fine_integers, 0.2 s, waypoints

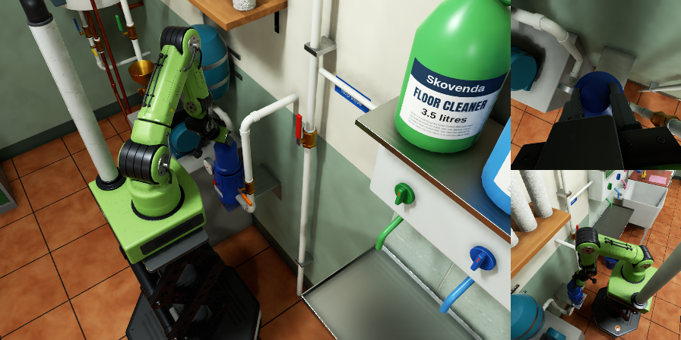R 349 199 310, 48 29 -83, 52 -86 0, 39. Camera -140 -805 1371, 35 57 -74, 83 -56 -5
34851,19930,30983,-27616,-7709,-8399,3861

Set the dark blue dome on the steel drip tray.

34872,19999,33443,-27612,-7707,-8413,2900
